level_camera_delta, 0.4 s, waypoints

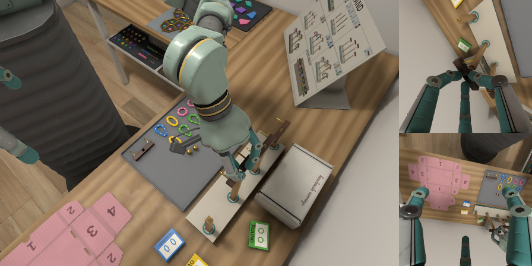R -290 254 167, 0 100 0, 87 0 50, 142, tips 0 -82 147, 71 41 147, -71 41 147. L 69 451 189, 35 88 -31, -67 47 57, 15, tips 0 15 146, 13 -8 147, -13 -8 147. Base. Camera 690, -3 86 52, 100 3 0

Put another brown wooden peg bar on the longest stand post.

R500500500500500500500 L500512500500500500485t500493497i498506498m502506498 B500500500
